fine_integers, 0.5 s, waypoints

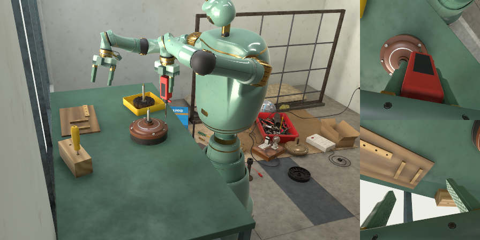R 588 -279 215, 32 25 -91, -56 83 3, 89. L 362 -19 240, 1 0 -100, -37 93 0, 42. Base. Camera 1026 1250 842, -45 -76 -47, -87 49 4
58754,-27912,21457,-7990,26247,2035,8867,36230,-1875,23954,-5949,30716,-8,4185,0,0,0

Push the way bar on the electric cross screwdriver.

60170,-31640,21307,-8119,26913,1727,8867,36264,-1880,24083,-5959,30729,-30,3162,-1,0,0
